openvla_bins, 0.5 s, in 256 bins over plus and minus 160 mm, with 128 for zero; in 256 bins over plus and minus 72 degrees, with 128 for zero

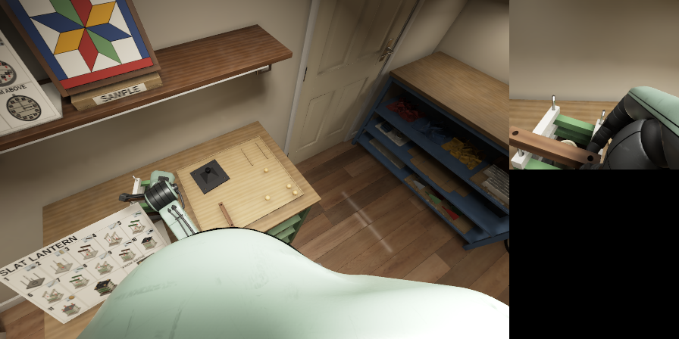R -384 95 823, -42 54 72, -8 -82 57, 3, tips 20 40 149, 22 71 150, 8 54 76, -13 52 68. Base. Camera 936, 0 -55 -83

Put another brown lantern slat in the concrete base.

128 129 130 128 127 129 0 128 128 128 128 128 128 128 128 128 128 128 128 128 128 128
